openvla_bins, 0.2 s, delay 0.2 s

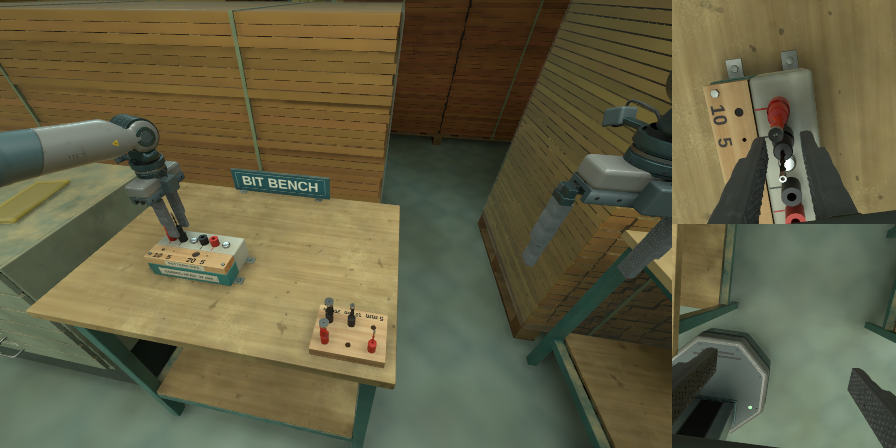R 377 59 435, 0 77 64, 98 11 -14, 128. L -423 10 752, 0 77 64, 18 -63 76, 32. Base. Camera 603, 0 -77 -64

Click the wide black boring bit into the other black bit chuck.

128 128 128 128 128 128 255 132 109 109 128 128 128 65 128 128 128
